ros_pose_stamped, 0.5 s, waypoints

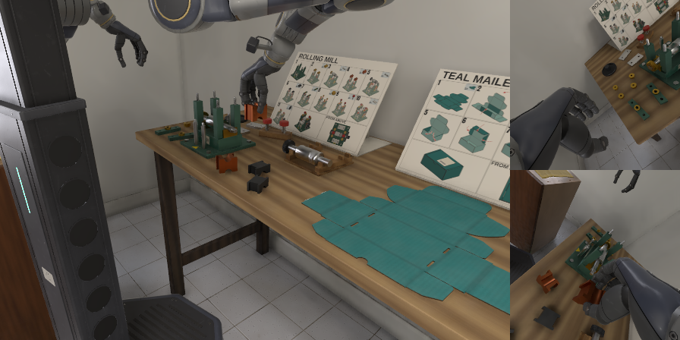R 361 -155 172, 0 -1 -100, 18 98 0, 28, tips 16 25 125, 21 68 126, 4 68 126, -13 68 122, -28 64 109. L 372 375 243, 0 0 -100, -94 34 0, 44, tips 15 -17 124, 21 -76 126, 4 -77 126, -13 -77 122, -28 -79 109. Base. Camera -405 -717 411, 74 54 -41, 59 -81 0
right_pose: {position: {x: 0.3615, y: -0.1553, z: 0.1722}, orientation: {x: 0.092, y: 0.996, z: -0.003, w: 0.002}}
right_gripper: {position: 0.0283}
right_thumb: {thumb_x: 0.0160, thumb_y: 0.0249, thumb_z: 0.1246}
right_index: {index_x: 0.0214, index_y: 0.0684, index_z: 0.1257}
right_middle: {middle_x: 0.0044, middle_y: 0.0681, middle_z: 0.1260}
right_ring: {ring_x: -0.0130, ring_y: 0.0677, ring_z: 0.1216}
right_little: {little_x: -0.0276, little_y: 0.0644, little_z: 0.1090}
left_pose: {position: {x: 0.3724, y: 0.3749, z: 0.2434}, orientation: {x: 0.574, y: -0.819, z: -0.001, w: 0.002}}
left_gripper: {position: 0.0441}
left_thumb: {thumb_x: 0.0152, thumb_y: -0.0174, thumb_z: 0.1244}
left_index: {index_x: 0.0206, index_y: -0.0762, index_z: 0.1256}
left_middle: {middle_x: 0.0043, middle_y: -0.0768, middle_z: 0.1257}
left_ring: {ring_x: -0.0130, ring_y: -0.0770, ring_z: 0.1219}
left_little: {little_x: -0.0279, little_y: -0.0790, little_z: 0.1094}
base: {forward: 0.0000, left: 0.0000, turn_left: 0.000}

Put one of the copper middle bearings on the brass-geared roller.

right_pose: {position: {x: 0.3909, y: -0.0580, z: 0.2380}, orientation: {x: 0.096, y: 0.995, z: -0.003, w: 0.002}}
right_gripper: {position: 0.0133}
right_thumb: {thumb_x: 0.0160, thumb_y: 0.0509, thumb_z: 0.1156}
right_index: {index_x: 0.0206, index_y: 0.0529, index_z: 0.1215}
right_middle: {middle_x: 0.0047, middle_y: 0.0595, middle_z: 0.1233}
right_ring: {ring_x: -0.0124, ring_y: 0.0642, ring_z: 0.1207}
right_little: {little_x: -0.0276, little_y: 0.0643, little_z: 0.1090}
left_pose: {position: {x: 0.3724, y: 0.3754, z: 0.2435}, orientation: {x: 0.574, y: -0.819, z: -0.001, w: 0.002}}
left_gripper: {position: 0.0447}
left_thumb: {thumb_x: 0.0153, thumb_y: -0.0168, thumb_z: 0.1244}
left_index: {index_x: 0.0206, index_y: -0.0759, index_z: 0.1256}
left_middle: {middle_x: 0.0044, middle_y: -0.0762, middle_z: 0.1256}
left_ring: {ring_x: -0.0131, ring_y: -0.0772, ring_z: 0.1219}
left_little: {little_x: -0.0278, little_y: -0.0792, little_z: 0.1094}
